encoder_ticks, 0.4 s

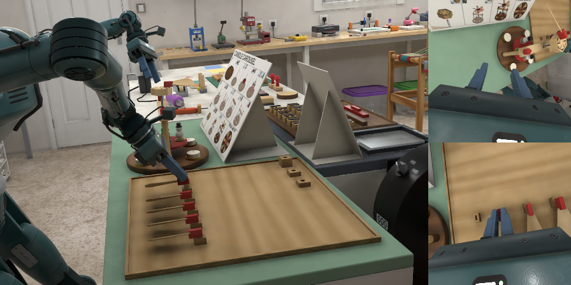R joints 105 29 -128 121 -135 64 109, 473 -115 53, 59 0 -80, 1 -100 1, 7. L joints 93 86 -82 99 -61 79 -9, 434 381 213, 25 -51 -82, -44 -82 37, 48. Torso joints 405. Base. Camera 429 -1167 450, 11 95 -29, 99 -14 -8
3248,2379,597,3423,515,2774,3284,7,3108,3025,1118,3176,1349,2947,1940,48,405,0,0,2048

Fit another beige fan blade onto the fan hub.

3340,2357,677,3468,666,2797,3215,0,3107,3025,1118,3176,1349,2946,1940,48,405,0,0,2048
